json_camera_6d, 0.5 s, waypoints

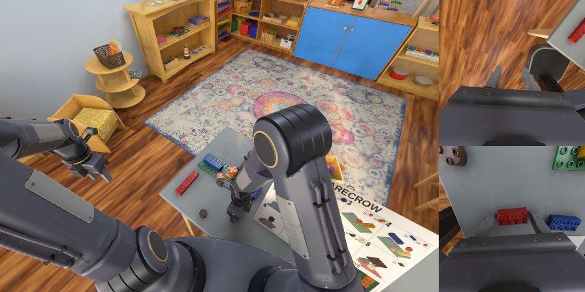R 74 260 746, 0 62 78, 52 -67 53, 77. L -415 109 655, 0 62 78, 98 14 -12, 45. Base. Camera 768, 0 -62 -78
{"right": {"position": [0.074, 0.260, 0.746], "rotation": [-0.857, -0.403, 0.321, 0.515, -0.670, 0.534], "gripper": 0.077}, "left": {"position": [-0.415, 0.109, 0.655], "rotation": [0.187, -0.769, 0.611, 0.982, 0.145, -0.119], "gripper": 0.045}, "base": [0.000, 0.000, 0.000]}

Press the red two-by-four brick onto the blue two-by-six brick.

{"right": {"position": [0.075, 0.261, 0.748], "rotation": [-0.850, -0.413, 0.326, 0.526, -0.667, 0.528], "gripper": 0.048}, "left": {"position": [-0.414, 0.109, 0.655], "rotation": [0.191, -0.768, 0.611, 0.982, 0.148, -0.120], "gripper": 0.045}, "base": [0.000, 0.000, 0.001]}
